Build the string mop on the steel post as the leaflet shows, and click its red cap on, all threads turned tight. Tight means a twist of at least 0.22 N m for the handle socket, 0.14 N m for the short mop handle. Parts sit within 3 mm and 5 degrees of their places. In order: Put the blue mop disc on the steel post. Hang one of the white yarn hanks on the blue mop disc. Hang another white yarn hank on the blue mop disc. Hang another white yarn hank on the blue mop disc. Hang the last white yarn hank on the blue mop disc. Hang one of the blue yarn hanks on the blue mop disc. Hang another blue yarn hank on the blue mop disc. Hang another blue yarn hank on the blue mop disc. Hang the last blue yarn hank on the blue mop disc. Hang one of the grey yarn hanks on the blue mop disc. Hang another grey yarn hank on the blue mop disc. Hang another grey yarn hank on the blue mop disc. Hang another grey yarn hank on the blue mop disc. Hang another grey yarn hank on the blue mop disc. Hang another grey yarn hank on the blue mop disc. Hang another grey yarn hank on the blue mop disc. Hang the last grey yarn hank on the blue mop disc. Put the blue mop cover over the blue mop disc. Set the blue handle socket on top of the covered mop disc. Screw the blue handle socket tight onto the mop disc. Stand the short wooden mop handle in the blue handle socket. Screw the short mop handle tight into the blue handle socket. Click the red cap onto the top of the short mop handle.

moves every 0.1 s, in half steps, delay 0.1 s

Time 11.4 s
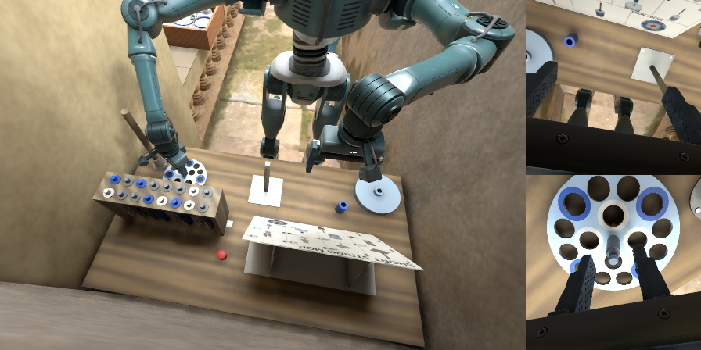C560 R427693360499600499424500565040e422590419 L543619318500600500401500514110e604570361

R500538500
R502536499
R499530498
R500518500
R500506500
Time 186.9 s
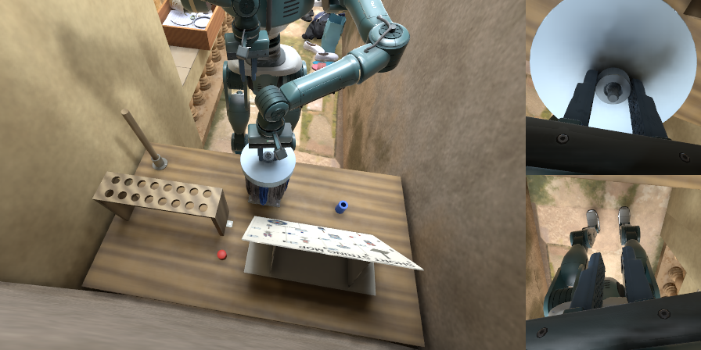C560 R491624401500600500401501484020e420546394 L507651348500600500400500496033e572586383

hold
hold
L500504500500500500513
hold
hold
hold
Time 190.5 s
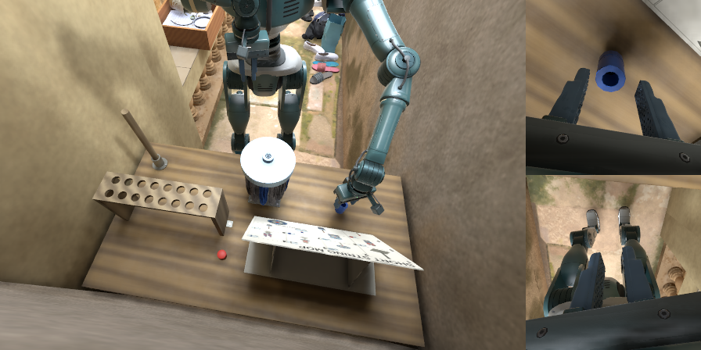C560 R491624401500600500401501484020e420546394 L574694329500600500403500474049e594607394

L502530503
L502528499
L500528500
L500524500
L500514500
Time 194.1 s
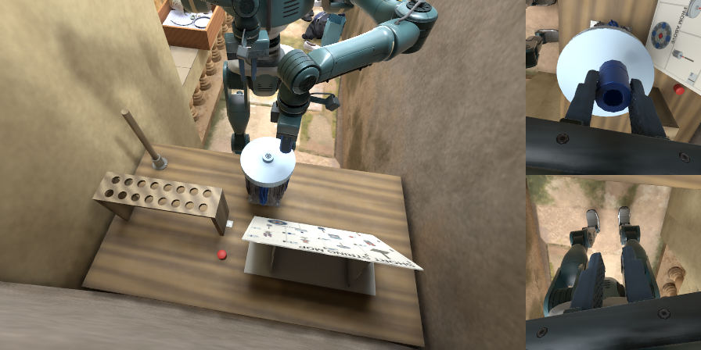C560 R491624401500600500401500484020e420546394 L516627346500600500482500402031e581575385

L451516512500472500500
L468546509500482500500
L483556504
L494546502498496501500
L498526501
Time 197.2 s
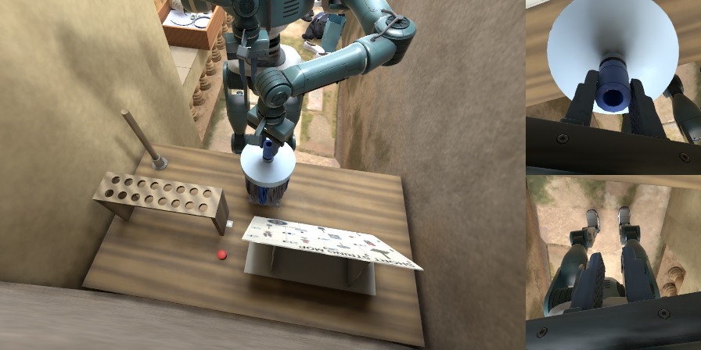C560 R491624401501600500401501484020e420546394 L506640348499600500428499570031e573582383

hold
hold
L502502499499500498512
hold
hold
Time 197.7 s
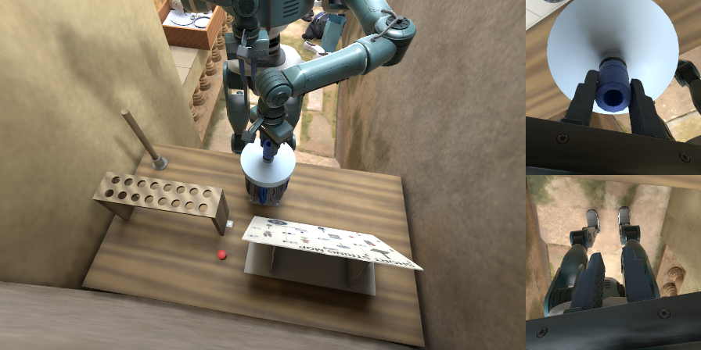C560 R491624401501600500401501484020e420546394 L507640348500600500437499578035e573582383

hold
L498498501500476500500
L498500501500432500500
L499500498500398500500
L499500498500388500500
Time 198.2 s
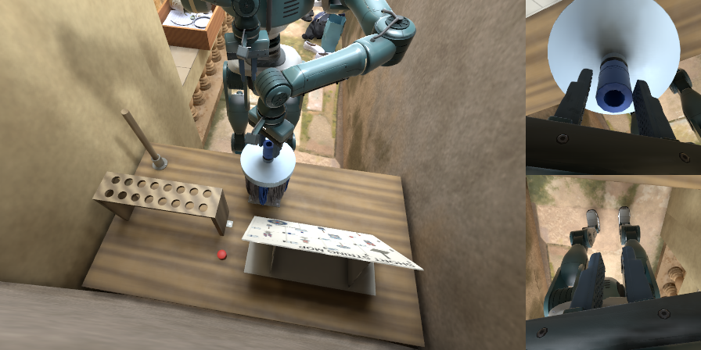C560 R491624401501600500401501484020e420546394 L507640348500600500428500570043e573582383

L500500500500386500500
L501500502500386500500e497492499
L500500500500386500500
L500500500500386500500
L500500500500384500500
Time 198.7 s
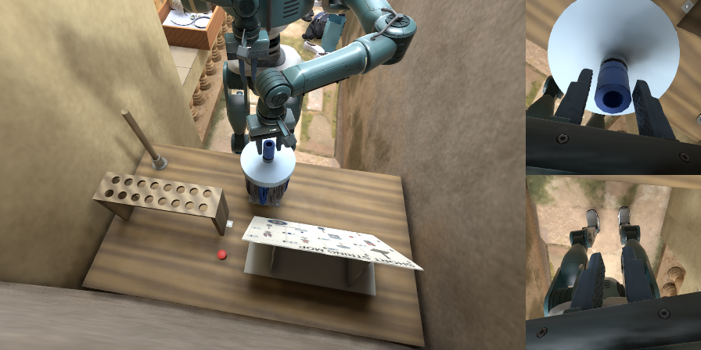C560 R491624401500600500401501484020e420546394 L507640348500600500403500477043e573581383

L500500500500386500500
L500500500500386500500
L500500500500386500500
L500500500500386500500
L500500500500386500500
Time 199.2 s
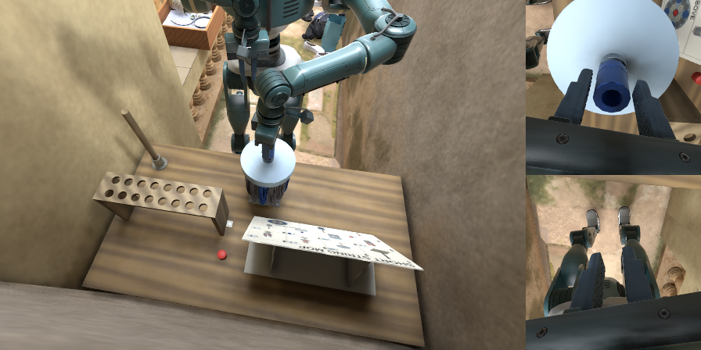C560 R491624401501600500401501484020e420546394 L507640348500600500480500402043e573580383

L500500500500384500500
L500500500500386500500
L500500500500386500500
L500500500502386499500e494490499
L500500500502386499500
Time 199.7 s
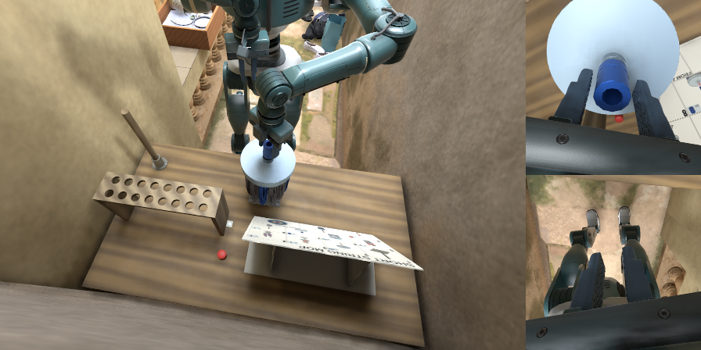C560 R491624401501600500401501484020e420546394 L507640348499600500574501432043e573580383

L500500500499386498500
L500500500499386498500
L500500500500386500500
L500500500500386500500
L500500500500384500500
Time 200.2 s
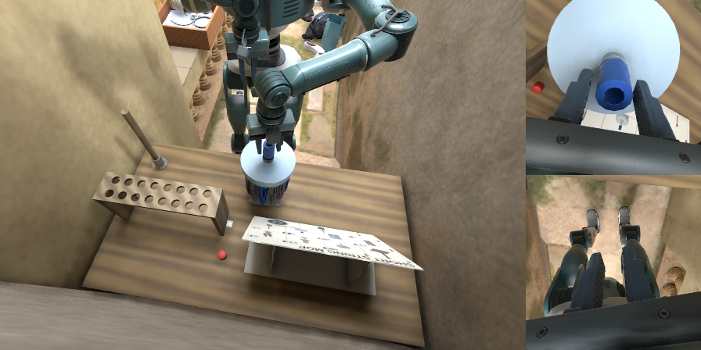C560 R491624401501600500401501484020e420546394 L506640348500600500596500528043e573579383

L500500500500384500500
L500500500502386499500
L500500500502386499500
L500500500500386500500
L500500500499410498500
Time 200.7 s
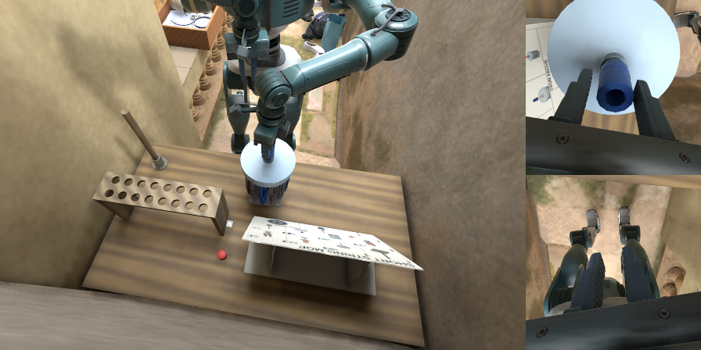C560 R491624401500600500401501484020e420546394 L507640348500600501535500594043e572578383

L502500499500454500500
L500500500
hold
L500500500500500500460
L500500500500500500460
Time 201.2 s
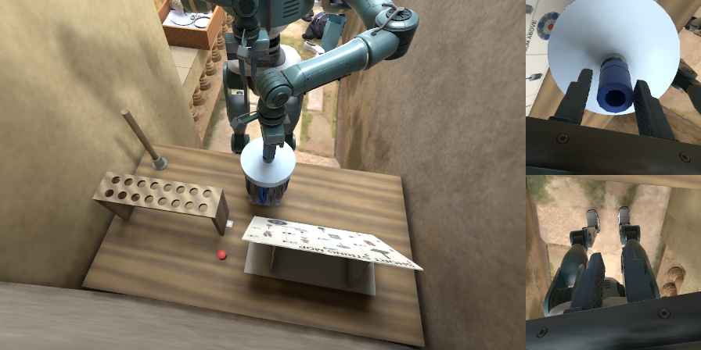C560 R491624401500600500401501484020e420546394 L507640348499600500485500599043e573578383

L500500500500500500460
hold
hold
hold
L500500500500526500500
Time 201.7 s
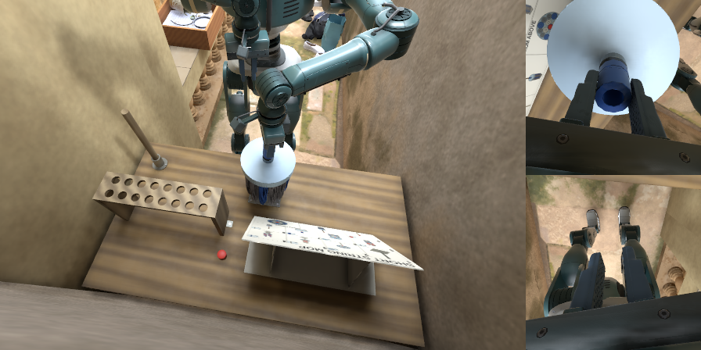C560 R491624401501600500401501484020e420546394 L507640348499600500485499599031e573578383

L500500500500568500500
L500500500500602500500
L500500500500612500500
L500500500500614500500
L502500499498614501500
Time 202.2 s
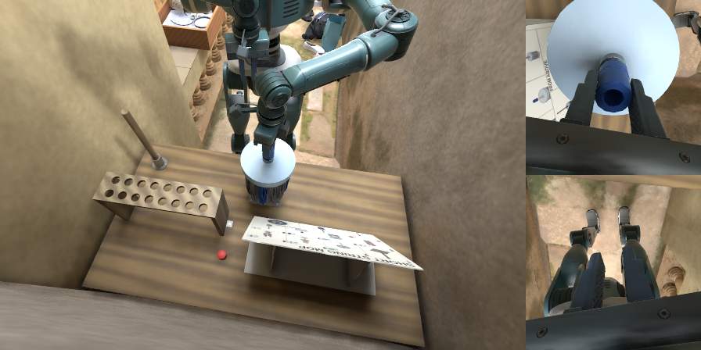C560 R491624401501600500401501484020e420546394 L506640348499600501545500589031e573579383

L502500499498614501500
L502500499498614501500
L500500500499616498500
L502500499497616499500
L502500499498614501500
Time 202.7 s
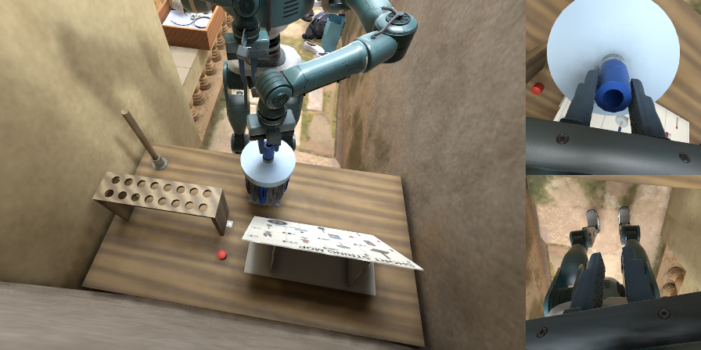C560 R491624401501600500401501484020e420546394 L506640348499600501600501508031e573580383

L501500497498614501500
L501500497499614498500
L501500497497614499500
L501500497498614501500
L501500497498614501500
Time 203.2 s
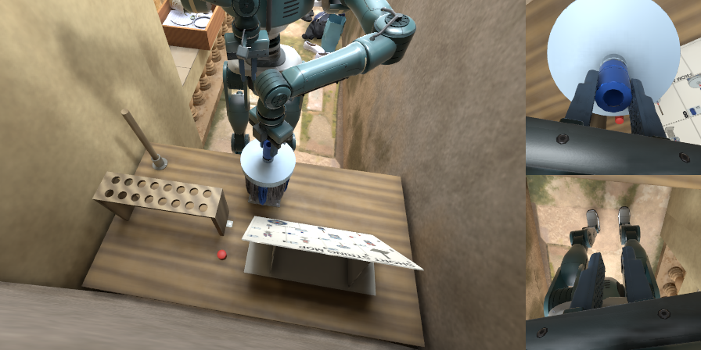C560 R491624401501600500401501484020e420546394 L507641349500600501558501419031e573581383

L501500497498614501500
L499500498498614501500
L499500498498614501500
L499500498498616501500
L499500498498616501500
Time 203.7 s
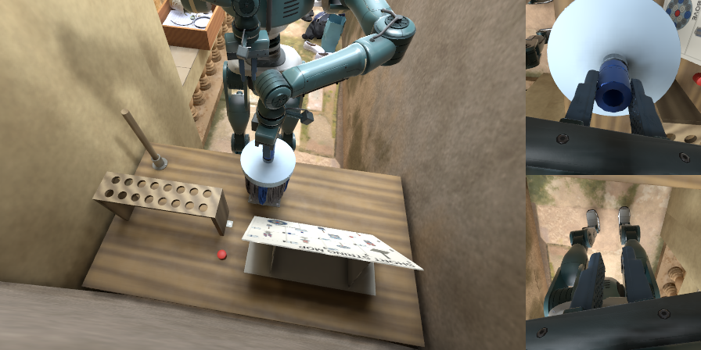C560 R491624401501600500401501484020e420546394 L507641348500600501470501404031e573581383

L499500498498614501500
L499500498498614501500
L499500498498614501500
L499500498498614501500
L499500498498616501500
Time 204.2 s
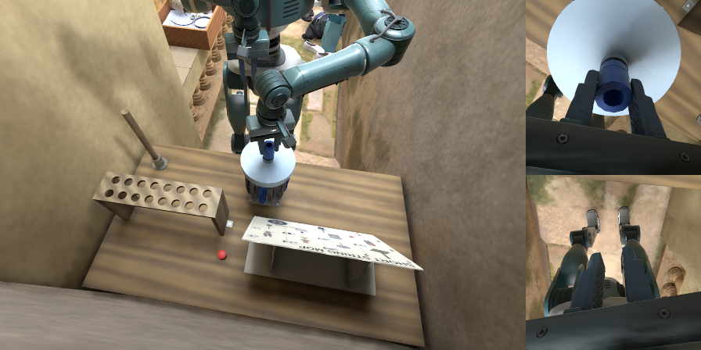C560 R491624401500600500401501484020e420546394 L507641348500600501403500476031e573582383

L499500498498616501500
L500500500500614500500
L500500500500590500500
L500500500500546500500
hold
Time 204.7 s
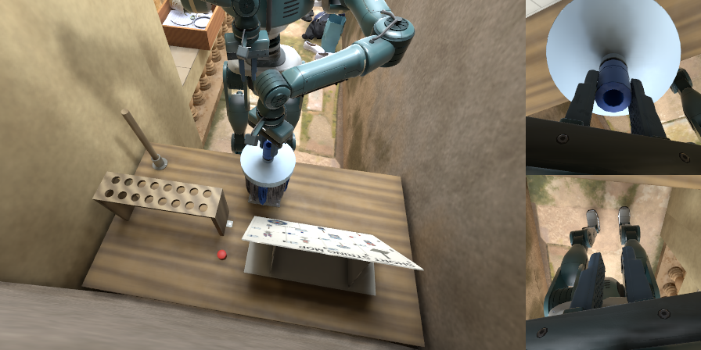C560 R491624401501600500401501484020e420546394 L507641348500600500429500570031e573582383

L502500499500502500500
hold
hold
L500500500500500500512
hold
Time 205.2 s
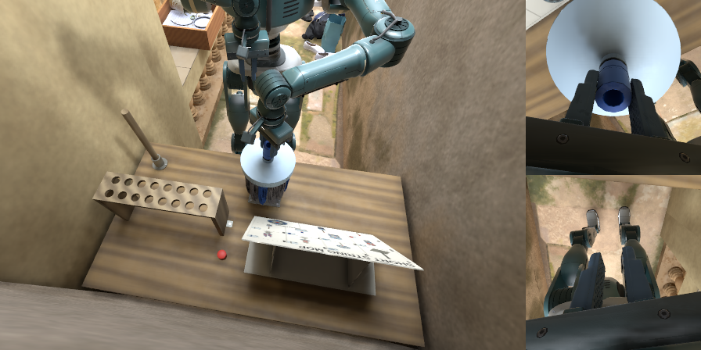C560 R491624401501600500401501484020e420546394 L507641348500600501437499578031e573582383

hold
L500500500
L500500500500474500500
L500500500500432500500e502492499
L500500500499400498500
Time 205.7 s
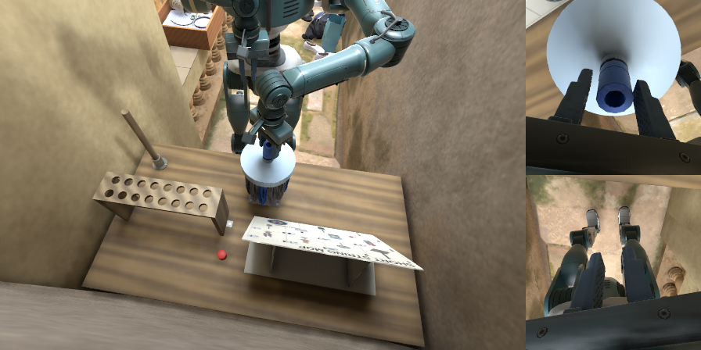C560 R491624401501600500401501484020e420546394 L507641348500600501433499574043e573582383

L500500500499388498500
L498500501500386500500
L500500500500384500500
L500500500500384500500
L500500500500386500500
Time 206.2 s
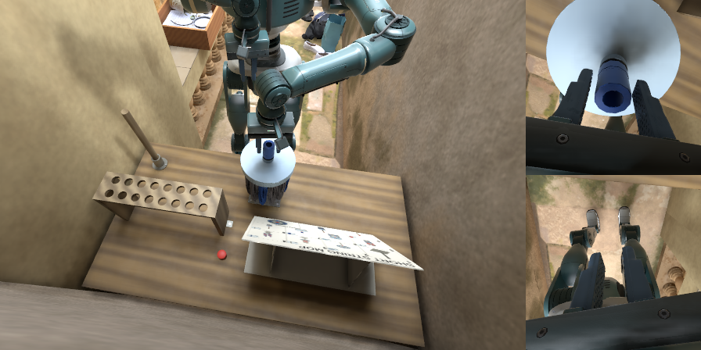C560 R491624401500600500401501484020e420546394 L507641348500600500401500486043e573581383

L500500500500388500500
L500500500500386500500
L500500500500386500500
L500500500500386500500
L500500500500386500500
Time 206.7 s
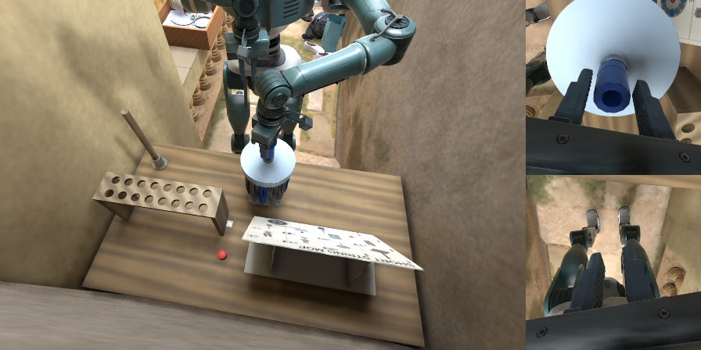C560 R491624401501600500401501484020e420546394 L507641348500600500461500408043e573581383

L500500500500384500500
L500500500500384500500
L500500500500386500500e497488499
L500500500500386500500
L500500500500386500500
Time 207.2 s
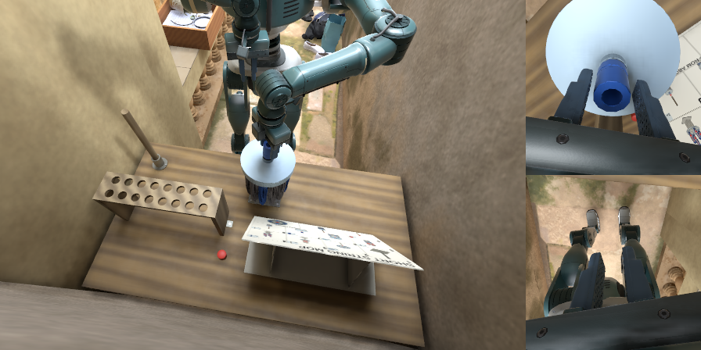C560 R491624401500600500401501484020e420546394 L507641348499600500558501419043e573580383

L500500500502386499500
L500500500502386499500
L500500500499386498500
L500500500499386498500
L500500500500386500500
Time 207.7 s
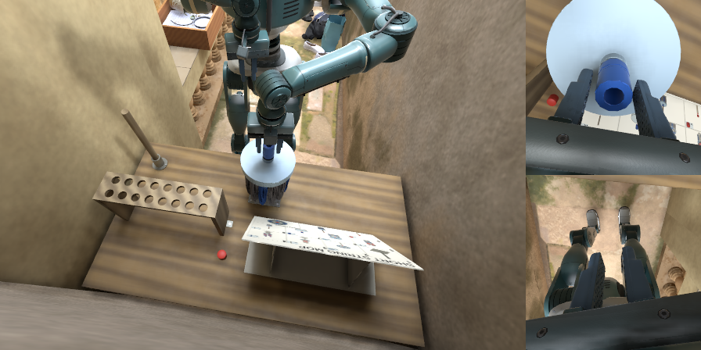C560 R491624401501600500401501484020e420546395 L506641348500600500600500508043e573579383

L500500500500384500500
L500500500500384500500
L500500500500386500500
L500500500502386499500
L502500499502386499500
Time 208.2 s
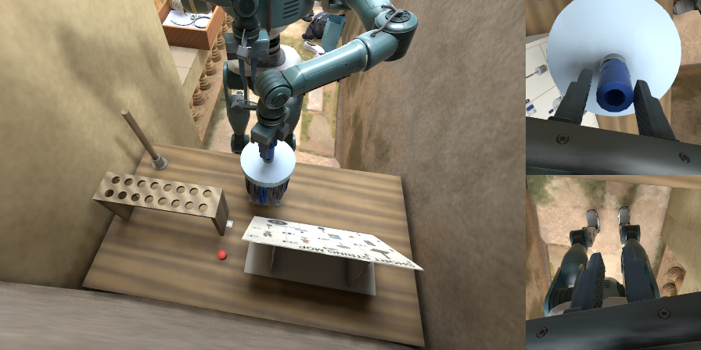C560 R491624401501600500401501484020e420546395 L506641348499600500553500585043e573578383

L500500500500410500500
L500500500500454500500
hold
hold
L500500500500500500460
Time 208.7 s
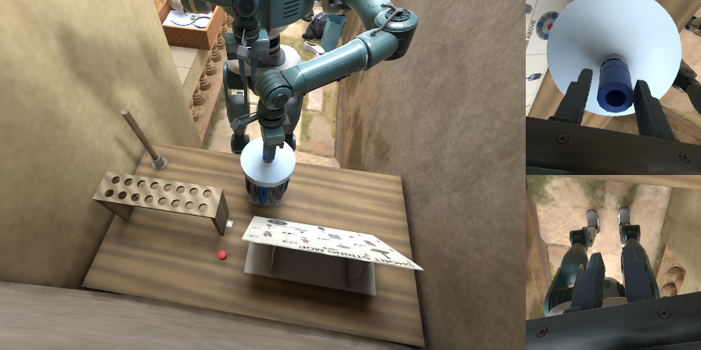C560 R491624401500600500401501484020e420546395 L507641348500600500484499599043e573578383

L500500500500500500460
L500500500500500500460
hold
hold
hold
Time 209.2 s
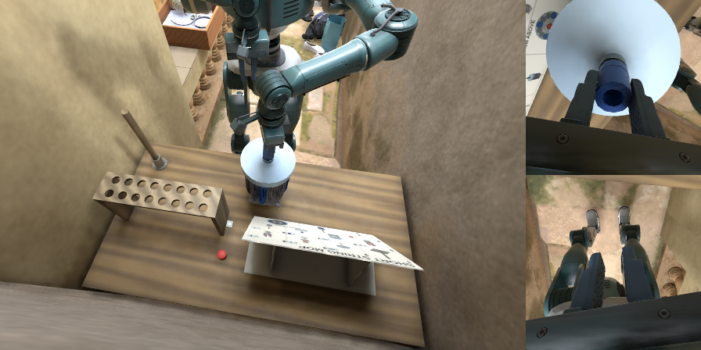C560 R491624401501600500401501484020e420546395 L507641348500600501484499599031e572578383

L500500500500526500500
L500500500498570501500
L500500500498602501500
L500500500500612500500
L500500500500614500500
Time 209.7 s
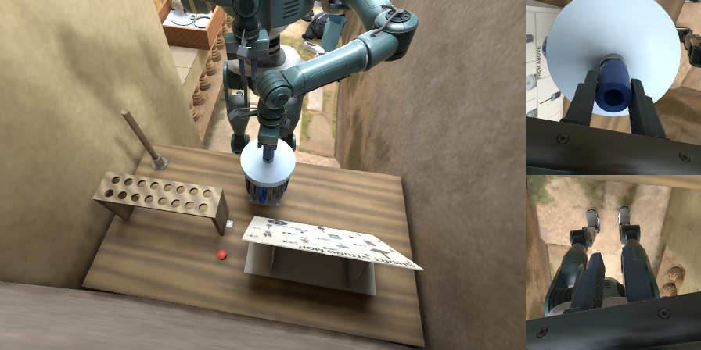C560 R491624401500600500401501484020e420546395 L507641348499600500526500597031e573579383

L500500500500614500500
L500500500500614500500
L502500499500614500500
L502500499500614500500
L502500499498614501500
